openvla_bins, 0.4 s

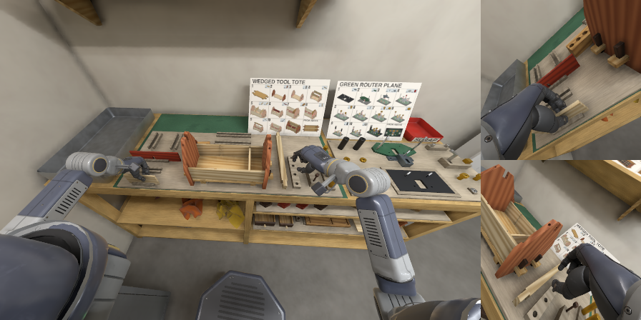R 213 16 602, -16 29 94, -39 -90 21, 11, tips 15 29 124, 15 66 125, 7 43 74, -10 40 66, -21 39 59. L -407 72 681, 0 69 73, -5 73 -68, 3, tips 15 -38 125, 24 -56 126, 6 -56 125, -10 -41 57, -21 -41 52. Base. Head 9 49. Camera 621, 0 -66 -75

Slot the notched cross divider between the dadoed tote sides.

128 128 128 128 128 128 30 128 128 128 128 128 128 128 128 128 128 128 128 128 128 128 128 97 93 128 128 128 0 128 128 128 128 128 128 128 128 128 128 128 127 128 128 128 128 128 128 128 128
